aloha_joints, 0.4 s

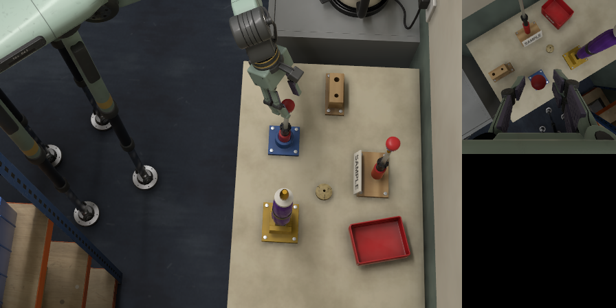R joints 26 108 61 86 90 102 -44, 417 -552 271, 13 -39 -91, -95 -33 0, 51. Torso joints 566. Base. Camera -29 -1035 1753, 17 29 -94, 81 -58 -3
[0.449, 1.887, 1.068, 1.500, 1.574, 1.779, -0.760, 0.43, 0.566, 0.000, 0.000, 0.000]

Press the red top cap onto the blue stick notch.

[0.307, 1.893, 0.954, 1.745, 1.631, 1.697, -0.871, 0.43, 0.566, 0.000, 0.000, 0.000]
